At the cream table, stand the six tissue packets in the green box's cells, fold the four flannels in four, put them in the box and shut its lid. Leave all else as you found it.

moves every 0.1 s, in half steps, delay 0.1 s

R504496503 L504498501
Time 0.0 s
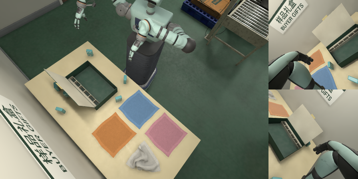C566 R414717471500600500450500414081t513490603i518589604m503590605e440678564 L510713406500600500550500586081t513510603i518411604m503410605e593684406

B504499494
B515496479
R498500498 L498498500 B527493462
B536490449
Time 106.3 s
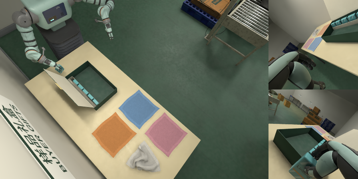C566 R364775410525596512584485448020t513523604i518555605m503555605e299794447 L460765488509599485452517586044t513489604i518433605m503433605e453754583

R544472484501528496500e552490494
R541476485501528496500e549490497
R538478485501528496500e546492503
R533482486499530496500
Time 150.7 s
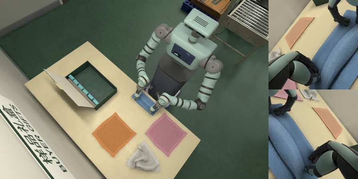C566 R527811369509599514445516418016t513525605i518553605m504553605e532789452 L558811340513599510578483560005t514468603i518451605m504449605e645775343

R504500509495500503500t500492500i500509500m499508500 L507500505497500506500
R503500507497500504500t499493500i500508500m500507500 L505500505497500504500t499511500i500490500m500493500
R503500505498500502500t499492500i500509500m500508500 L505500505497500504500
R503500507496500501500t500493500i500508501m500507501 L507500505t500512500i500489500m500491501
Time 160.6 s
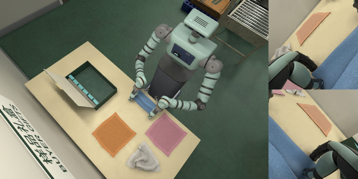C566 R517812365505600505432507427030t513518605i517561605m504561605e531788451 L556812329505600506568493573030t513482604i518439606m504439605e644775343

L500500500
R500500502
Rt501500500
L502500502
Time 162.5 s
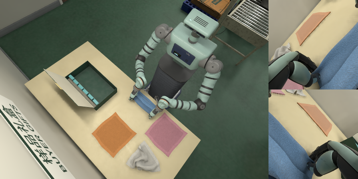C566 R517812365505600505432507427006t514533602i518552604m503552604e531788452 L556812329505600506568493573008t514468602i518450605m504446605e644775343

Rt499494502i500501500m500501500 Lt499505502i500499500
Rt499496502i500499500m500499500 L502502502t499504502i500501500m500501500
Rt500500501i500496499m500498499 Lt500499500i500504499m500502499
Rt500505499i500494498m500497499 L502500502t500494499i499507498m500504499
Rt500504499m500497499 Lt500494498
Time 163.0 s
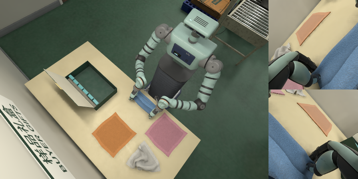C566 R517812365505600505432507427007t513532603i518552605m503552605e531788452 L556812329505600506568493573008t513469603i518450605m504447605e644775343

Rt501508497i500493498m500496499 Lt501488496i499509497m500505499
Rt501512495i499491497m500495498 L502502500t502485494i499512496m500506498
Rt502519491i499486494m500493497 Lt503479491i499516494m500508497
Rt502521490i499485494m501492497 Lt503478489i499517492m500508496
Lt503478489m500508496
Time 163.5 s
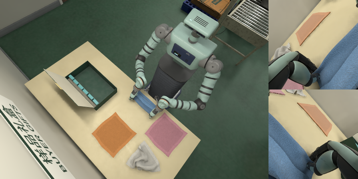C566 R517812365505600505432507427003t513534603i517549604m503549604e531788452 L556812329505600506568493573003t513467603i516452605m503450605e644775343

Rt503521490i499485494 Lt503478489i499518492m501508496
Rt503522489i499484493m500492496 Lt502477489i493514493m501508497
Li494515493
L502500500i499517492m500508497
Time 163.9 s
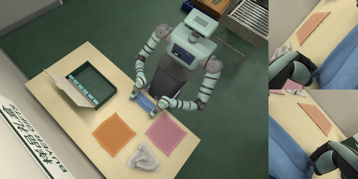C566 R517812365505600505432507427002t513534603i517548604m504549604e531788452 L556812329505600506568493573002t510467603i515453605m504452604e644775343

Rm500492497
hold
Lt506476489i501518492
hold
R500496502t502523489m501492496 L502498502
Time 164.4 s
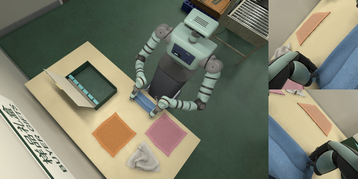C566 R517812365505600505432507427002t514534603i518548605m503548604e531788452 L556812329505600506568493573002t510467603i516453605m504452604e644775343

R500490502 L502492500m500508496
R502486500 L502484500t506476488
R502480502i498483493 L502478502i500519491
R502474502m500491496 L502476502
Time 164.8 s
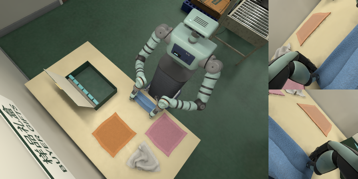C566 R517811365505600505432507427001t514535603i518548605m504548605e531788451 L556811329505600506568492573002t510467603i516453605m503452604e644775342

R500474502 L502474502
R500470500500502502500i498483492 L500470500
R498462500t502524488 L498464498498500502500t505475488m501508497
R496458497498500502500t502524488 L496458497
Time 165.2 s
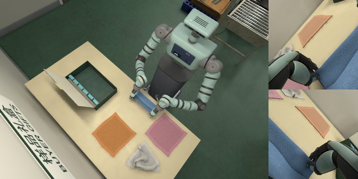C566 R517806365505600505432507427001t514534603i519548605m504548605e531788449 L556806329505600506568493573001t511467603i519454605m503452604e644773341

R498458498498500502500i494485493 L496456497498500502500
R496456497497500504500 L496454497498500502500m500509496
R496454497m499490496 L498456498498500502500
R496456497499500504500 L499456496497500504500
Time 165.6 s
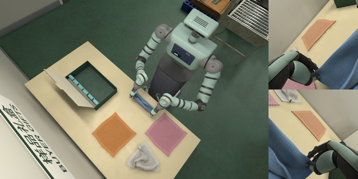C566 R516797364503600503432504427001t515534603i524545605m504548605e531786446 L555797328503600504568495573001t512467604i519454605m504452605e642770339

R496456497497500504500 L499456496497500504500
R498454498m501490495e491484482 L498456498496500501500
R498456500498500502500 L496454497496500501500
R496460499 L496458497
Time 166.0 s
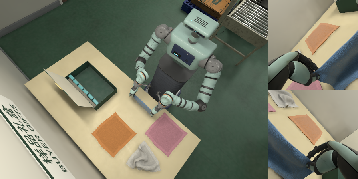C566 R515787363501600501432502427000t514533603i524545604m503548605e531783442 L554788327501600502568498573001t512467604i519454605m503453605e640767337

R496464499500500502500e486482487 L498466498498500502500
R498474500 L500474500
R500488500500500502500
hold
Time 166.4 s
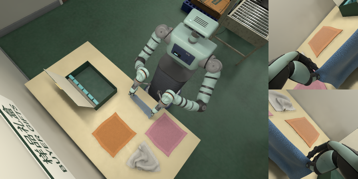C566 R514780362500600501432501427000t514534603i524545604m504548605e529780439 L554780326500600500568500573001t512467604i519454605m503453605e639764336

R502496502
hold
hold
hold
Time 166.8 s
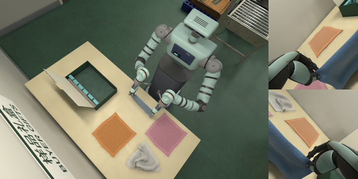C566 R514780362500600501432500427000t514534603i524545604m504548605e529780439 L554780326500600500568500573001t512467604i519454605m503453605e639764336

R501496504 L500496502
hold
hold
hold
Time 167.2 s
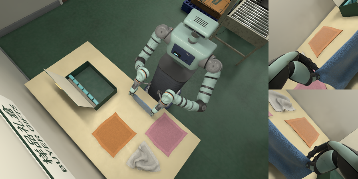C566 R514780362500600501432500427000t514534603i524545604m504548605e529780439 L553780326500600500568500573001t512467604i519454605m503453605e638764336

hold
hold
hold
hold
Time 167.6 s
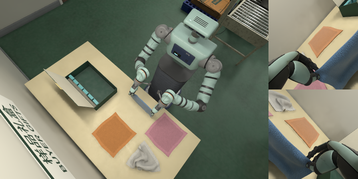C566 R514780362500600501432500427000t514534603i524545604m504548605e529780439 L553780326500600500568500573001t512467604i519454605m503453605e638764336

hold
hold
hold
hold
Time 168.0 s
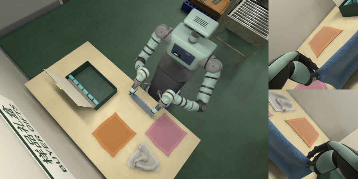C566 R514780362500600501432500427000t514534603i524545604m504548605e529780439 L553780326500600500568500573001t512467604i519454605m503453605e638764336

hold
hold
hold
hold
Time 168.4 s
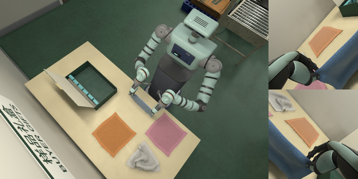C566 R514780362500600501432500427000t514534603i524545604m504548605e529780439 L553780326500600500568500573001t512467604i519454605m503453605e638764336

hold
hold
hold
hold
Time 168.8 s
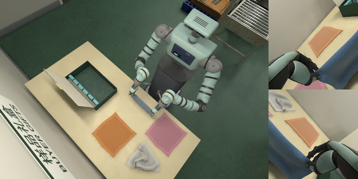C566 R514780362500600501432500427000t514534603i524545604m504548605e529780439 L553780326500600500568500573001t512467604i519454605m503453605e638764336

hold
hold
hold
hold
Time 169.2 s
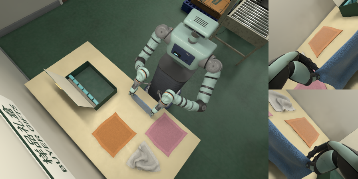C566 R514780362500600501432500427000t514534603i524545604m504548605e529780439 L553780326500600500568500573001t512467604i519454605m503453605e638764336

hold
hold
hold
hold
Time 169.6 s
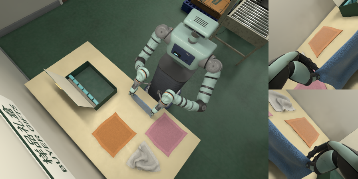C566 R514780362500600501432500427000t514534603i524545604m504548605e529780439 L553780326500600500568500573001t512467604i519454605m503453605e638764336

hold
hold
hold
hold
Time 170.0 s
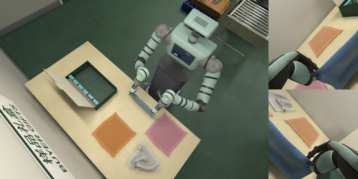C566 R514780362500600501432500427000t514534603i524545604m504548605e529780439 L553780326500600500568500573001t512467604i519454605m503453605e638764336

hold
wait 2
R508496510498500502500 L508496510500500502500
R515494517 L517496519497500504500
R522494524498500502500 L522494524
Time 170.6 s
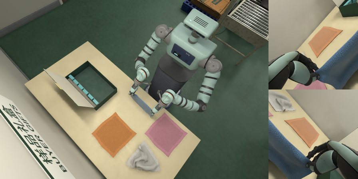C566 R515780363499600500432499427000t514534603i524545604m504548605e530782440 L554780327499600500568501573001t512467604i519454605m503453605e640765336

R525494527495500503500e498512520 L523494527497500504500
R525494527495500503500e487506524 L525494527495500503500
R523496529497500504500e494508519 L525496527496500501500
R523496529497500504500 L523494529497500504500
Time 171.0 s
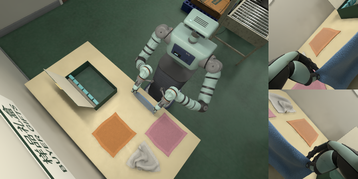C566 R520779368497600497432496427000t514534603i524545604m504548605e530784443 L559780332497600497568504573001t512467604i519454605m503453605e643767336

R523496527497500504500 L523496529497500504500
R523494527497500504500 L523496527496500501500
R523496527498500502500 L523496527496500501500
R522498524498500502500 L522498524497500504500
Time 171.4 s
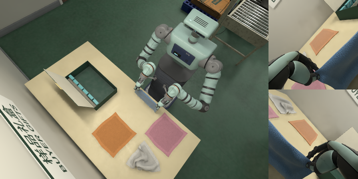C566 R525779374494600494432492427000t514534603i524545604m504548605e533787446 L564779337495600494568508573001t512467604i519454605m503453605e647769337

R520500522497500504500 L520500522
R521504520 L518502522498500502500
R519504520498500502500 L516502521
R518502522498500502500 L519504520498500502500
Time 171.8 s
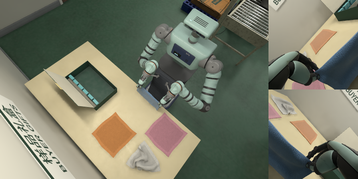C566 R529780378492599493432489427000t514534603i524545604m504548605e537791449 L568780342492599492568511573001t512467603i519454605m503453605e650771338

R517502519498500502500e499506518 L517504519498500502500
R512504514498500502500e493502517 L512504514
R505506507 L505506507i497519491
R494510497502500498500 L496508497
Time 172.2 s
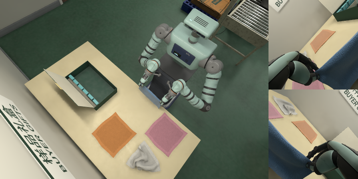C566 R533781382491599490432487428000t514534603i524545604m504548605e538793453 L572781345491599491567513573001t512467603i519454605m503453605e653773339

R488510488503500496500 L490510488502500498500
R487510485503500496500 L487510485505500497500
R485510485505500497500e491494494 L485510485505500497500
R485512485505500497500e493494495 L485512485503500496500
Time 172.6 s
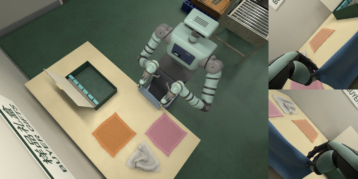C566 R531784379493599493432490427000t514534603i524545604m504548605e535792454 L570784343493599493567510573001t511467604i518454605m503453605e652773339

R485516485505500495500 L485516485505500497500
R485518485505500495500 L485518485505500495500t505474488
R483520483505500495500 L483518483505500495500
R483520483505500495500 L483520483507500495500t505474487i498519491
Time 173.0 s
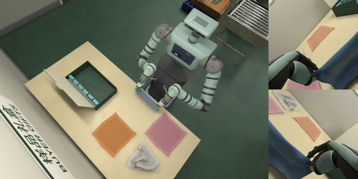C566 R527788376496600497432495427000t514534603i524545604m504548605e534790452 L566788339497600496568505573001t511467604i518454605m503453605e650772339

R483520483505500495500 L485520483507500495500t505474487m501510496
R483520484505500495500 L485520483505500495500
R483520484505500493500 L483520483505500495500i498520490m501510495
R483520483505500493500 L483520483507500495500
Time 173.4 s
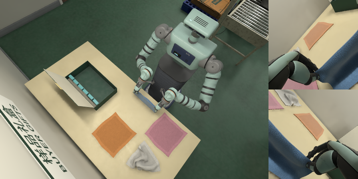C566 R522794371501600502431503427000t514534603i524545604m504548605e530788450 L562794335502600502568498574001t511467604i517454606m504453605e647772339

R483520483505500495500 L485520483507500493500t505473486
R485520483505500495500 L485520483505500493500
R485520483507500495500 L483520483505500495500
R483518483507500495500 L483520483507500495500
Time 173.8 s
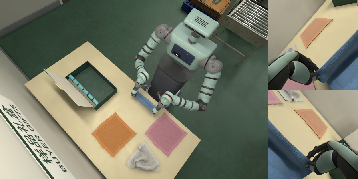C566 R519799367506600506432509428000t514533603i524545604m504548605e529786449 L558799331506600507567491573001t512467604i519454606m504453605e644771339

R483520483505500493500t502525487 L485520483507500495500
R485520485505500493500 L485520483505500495500
R485518485505500495500 L485518483505500495500
R487516485505500495500 L487514485505500495500
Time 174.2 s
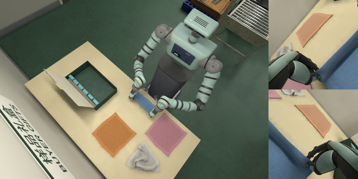C566 R515804363511599512432516428000t514533603i524545604m504547605e527783445 L554804327511599512567484573001t512467604i519454606m504453605e639770340

R488512488505500495500 L488512488505500495500
R490510490505500495500 L490512488505500497500
R490510490505500495500 L492510490505500497500
R491508492505500495500 L491508492505500495500
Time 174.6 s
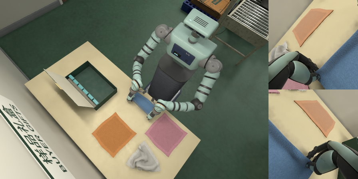C566 R512808360515598516433522429000t514533603i524545604m504547605e527780441 L552808324515598516566478572001t512467604i519455605m504453605e635769341

R493506493 L493506493505500497500
R496502497502500498500 L497502495502500498500
hold
hold
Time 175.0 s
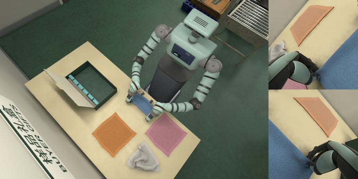C566 R511810359518596519434526430000t514533603i524545604m504547605e526778439 L550810322517597519565474571001t512468604i519455605m504454605e632768341

hold
R500496500t502523489i493488494m500492496 Lt504475488i497517492m500508496
R498496500t501513495i493494497m500496498 L500494500t502485494i498509496m499504498
R498494500t499495500i495505500m500506500 L498494498t501502499i499495499m499495500
R498494500t500495501i496504500m500503500 L498494498t501502500i499497500m499498500
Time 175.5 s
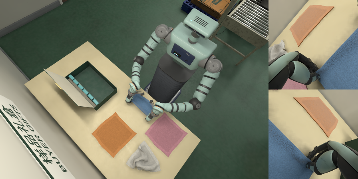C566 R511810358518596519434526430001t513533603i522546605m503547605e526778439 L550810322517597519565474571001t512468604i519454606m504453605e631767341

R496494497t500488501i498509500m500508500 L498492498t502509500i499491500m500492500
R497492495t500492501i498506500m500503500 L496492497t501506501i499495500m500496500
R496490497t500491500i499508500m500507500 L496490497t500510500i500492500m500493500
R496488497t500498500i500502500m500502500 L496488497t500503500i500498500m500498500
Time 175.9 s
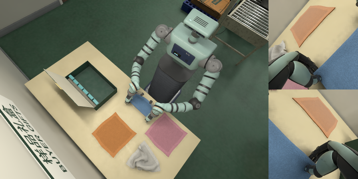C566 R510809357518596519434526430017t513524604i518554605m503554605e526777438 L549809321518597519565474571014t513474604i518447605m503447605e630767341

R495484495t500494500i500506500m500507500 L495484495t500506500i500494500m500494500
R495480493498498502500t500498500i500502500m500503500 L493482495t500502500i500498500m500497500
R497480493498494502500t500495500i500505500m500505500 L494480497500506502500t500506500i500494500m500493500
R499480496498488502500t500498500i500502500m500502500 L499480504498512502500t500502500i500498500m500498500
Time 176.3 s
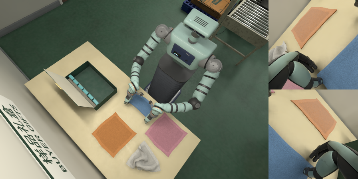C566 R508806356517597519435525429028t513519604i518560605m503560605e525775436 L547806319517597519566474571026t513480604i518442605m503441605e629764340

R502478498496480501500t500497500i500503500m500503500 L502480513497518504500t500504500i500496500m500496500
R508478500493474503500t500498500i500502500 L503480519497526506500m500498500
R510480500493472503500t500498500 L506480522497528506500t500503500i500497500
R510480500493470503500t500498500i500501500m500501500 L506480522497528506500m500498500
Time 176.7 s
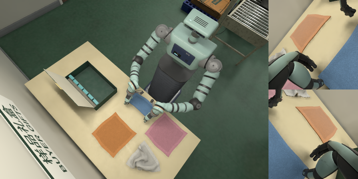C566 R508802355513597518445522420034t512516604i518563605m503563605e523774437 L547803321517597515575477562033t513483604i518438605m503438605e631764339

R510480502495470503500 L504480521497530506500
R510482502495470503500i500501500m500501500e484492507 L504480521497530506500t500501500i500499500
R510482500493470503500 L506482522497528506500t500501500
R508482500493472503500 L506482522497528506500
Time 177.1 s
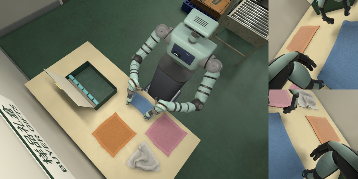C566 R510799354506598516464518408036t512515604i518564605m503564605e521773439 L548799325516598508588482544036t512485604i518436605m503436605e634765338

R511486498494472501500 L504486523497528506500
R515492497494470499500 L503490527499530506500
R515496495494470499500 L502494531501530506500
R515496495494470499500 L502498531501528506500
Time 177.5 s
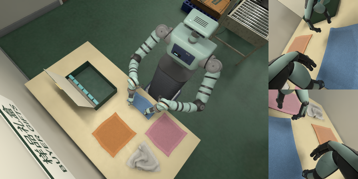C566 R512796353502599513485513402037t512515604i518564605m503564605e519773440 L549797330512599503596487523037t512485604i518436605m503436605e638766338

R517498495494470499500 L502498531501528506500
R517498495494470499500 L502498531501530504500
R515498495494470499500 L502498531501530504500
R515498495494472499500 L502498531501530506500
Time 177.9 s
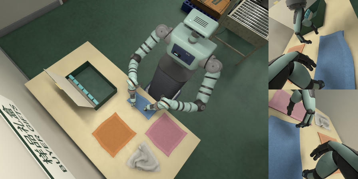C566 R516797351500600508511508401037t512515604i518564605m503564605e519772440 L549797338508600501600492498037t512485604i518436605m503436605e640768338

R515498495496472499500 L502498531501528506500
R516496493496470499500 L502498531501528504500
R518496493494470499500 L502498531501530504500
R517498495494470499500 L500498531501530506500
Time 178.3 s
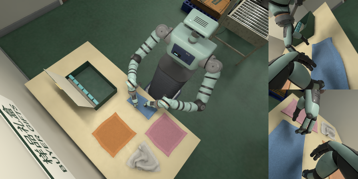C566 R519797350499600505531505405037t512515604i518564605m503564605e519771438 L549797343505600500598495479037t512485604i518436605m503436605e640769339

R517500495494470499500 L500498531501528506500
R520502494496472499500 L500500531501528504500
R522506490498472500500 L496506530500530502500
R527512487498472500500 L490512529500530502500
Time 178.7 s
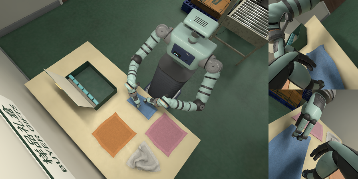C566 R523797348499600501551501414037t512515604i518564605m503564605e521770436 L549797350500600500590500457037t512485604i518436605m503436605e639770340

R529514485500474498500 L487516528500528500500
R529514485500476500500 L485516526500528500500
R525512488500480500500 L488512522500524500500
R518508493500486500500 L491508517500516500500
